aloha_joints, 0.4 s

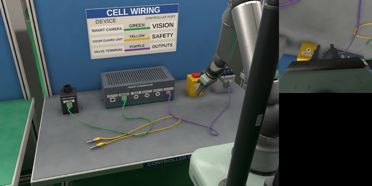R joints -3 31 -16 120 70 25 -103, 550 -29 905, 37 21 -90, -49 87 -1, 32. Torso joints 539. Base. Camera -516 529 1558, 85 -19 -49, -23 -97 -1
[-0.059, 0.535, -0.275, 2.103, 1.228, 0.429, -1.794, 0.29, 0.539, 0.000, 0.000, 0.000]

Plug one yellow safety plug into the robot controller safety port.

[-0.194, 0.504, -0.173, 2.160, 1.227, 0.393, -1.868, 0.29, 0.538, 0.000, 0.000, 0.000]
